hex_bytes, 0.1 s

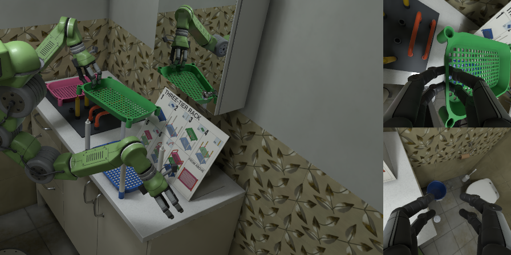R 81 1002 1049, 61 79 -7, 23 -26 -94, 49, tips 19 -32 146, 18 33 147, -18 32 147, -18 -33 147. L -286 882 1610, 45 88 -11, 72 -43 -55, 0, tips 18 5 145, 18 -7 145, -18 -8 145, -18 4 145. Base. Camera 1142, 8 54 84, 99 -14 0

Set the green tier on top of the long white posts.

8008008008008008009C680080080080080080080080080080080080078B8F387F7BD7E0879FFF800800800800800800800800800800800800800800800
